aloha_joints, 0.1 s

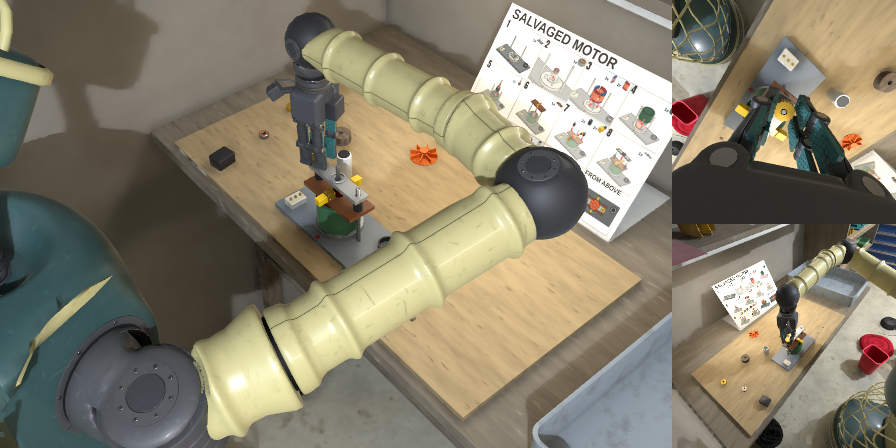R joints 106 33 84 109 -76 -88 -20, 667 -22 164, 0 0 -100, 100 8 0, 24. Torso joints 592. Base. Camera -227 -681 1068, 59 41 -70, 55 -83 -3
[1.851, 0.579, 1.464, 1.904, -1.332, -1.544, -0.346, 0.21, 0.592, 0.000, 0.000, 0.000]

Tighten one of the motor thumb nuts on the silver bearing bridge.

[1.882, 0.577, 1.423, 1.903, -1.313, -1.513, 0.108, 0.13, 0.591, 0.000, 0.000, 0.000]
